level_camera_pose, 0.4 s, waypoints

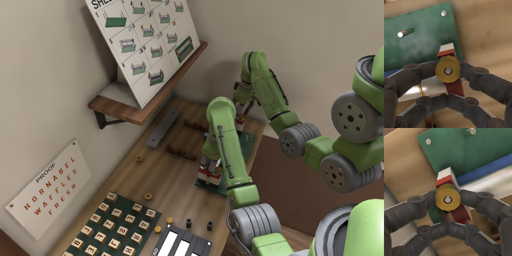R 210 742 829, -6 100 6, -73 0 -68, 18, tips 18 -16 145, 18 17 145, -18 4 140, -18 -5 141. L 90 744 556, 0 100 0, -63 0 -78, 18, tips 19 17 145, 18 -17 146, -18 -5 141, -18 4 141. Base. Camera 1678, 1 71 71, 100 -2 0
R553686457494600506427500432018t500500500i500500500m500500500r500500500 L522686389500600500437500422018t500500500i500500500m500500500r500500500 B500500500

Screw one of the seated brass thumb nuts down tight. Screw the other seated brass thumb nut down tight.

R553685457495600507419500441003t501537477i500451464m500466474r500535473 L523686389500600500429500430004t499464476i500551461m500536472r500464472
